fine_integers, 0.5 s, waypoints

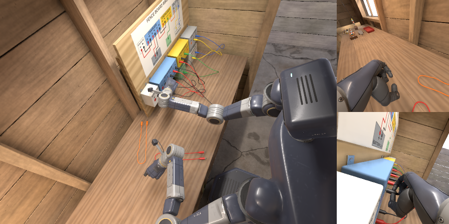R 696 -338 186, 39 -48 -78, -10 -87 49, 0, tips 17 37 106, 18 58 108, 7 45 63, -10 43 57, -21 42 51. L 553 197 115, 42 -13 -90, -30 -95 0, 10, tips 18 -29 106, 17 -65 108, 7 -43 74, -10 -40 66, -21 -39 59. Base. Camera 201 355 1047, 37 -46 -81, -89 -44 -16
69639,-33810,18566,25634,105,5565,0,1667,3673,10551,1835,5764,10790,656,4510,6340,-990,4268,5666,-2143,4197,5122,55271,19741,11536,29591,-4563,6860,1018,1778,-2904,10621,1747,-6495,10783,668,-4350,7448,-968,-4044,6589,-2093,-3876,5941,0,0,0

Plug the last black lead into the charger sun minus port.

70855,-33454,18520,25633,207,5618,30,2264,6377,8495,2557,3049,8542,655,4507,6271,-1026,4253,5573,-2102,4195,5135,55414,19713,11443,29601,-4566,6832,1036,1773,-2928,10572,1739,-6474,10782,666,-4357,7466,-971,-4031,6533,-2076,-3874,5853,6,2,4
